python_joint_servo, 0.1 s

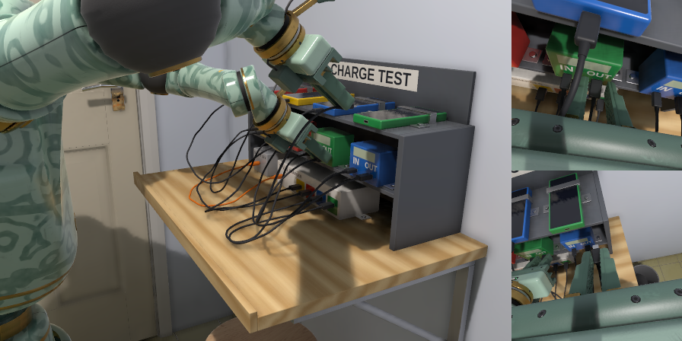R joints 140 71 -116 132 -140 79 45, 523 -299 262, 76 0 -65, -1 -100 0, 11. L joints 91 -12 -90 71 62 -101 -63, 604 -133 126, 77 -1 -64, -1 -100 0, 24. Torso joints 275. Base. Camera 101 -854 372, 43 85 -30, 89 -45 -1
right.servo_j([2.440, 1.239, -2.023, 2.304, -2.450, 1.385, 0.792])
right.gripper.move(0.011)
left.servo_j([1.594, -0.202, -1.567, 1.243, 1.085, -1.757, -1.101])
left.gripper.move(0.024)
torso.move(0.275)
base.move(0.000, 0.000, 0.000)

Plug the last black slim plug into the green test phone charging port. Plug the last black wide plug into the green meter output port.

right.gripper.move(0.000)
left.servo_j([1.605, -0.193, -1.565, 1.286, 1.109, -1.796, -1.068])
left.gripper.move(0.030)
